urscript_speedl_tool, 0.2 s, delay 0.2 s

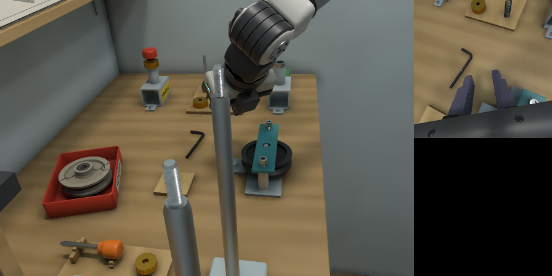R 10 333 633, -22 80 56, 93 0 37, 28. Base. Camera 421, -4 52 85, 100 8 0

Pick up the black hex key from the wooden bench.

speedl(in_tool([0.081, -0.018, 0.078, 0.46, 0.07, -0.54]), a=5)
rq_move(189)
set_base([0.000, 0.000, 0.00])
